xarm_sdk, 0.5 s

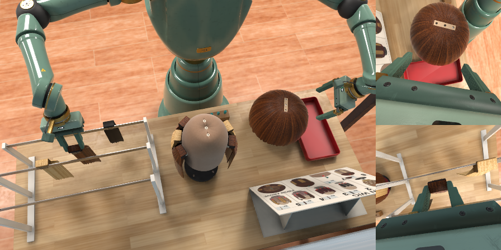R 500 -509 310, 33 0 -94, 0 -100 0, 37. L 479 364 236, -19 -46 -87, -93 38 0, 110. Base. Camera 920 -231 1205, -42 9 -90, 20 98 0
right.set_servo_cartesian([500.0, -508.6, 310.1, -179.8, -19.3, 0.1])
right.set_gripper_position(286)
left.set_servo_cartesian([478.8, 364.2, 235.5, -179.7, -29.9, -112.4])
left.set_gripper_position(850)
base.move(0.0, 0.0, 0.0)

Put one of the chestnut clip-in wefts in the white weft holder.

right.set_servo_cartesian([510.6, -546.2, 310.3, -180.0, -19.4, 0.0])
right.set_gripper_position(4)
left.set_servo_cartesian([478.8, 364.5, 235.4, -179.7, -29.9, -112.5])
base.move(0.2, 0.2, 0.0)
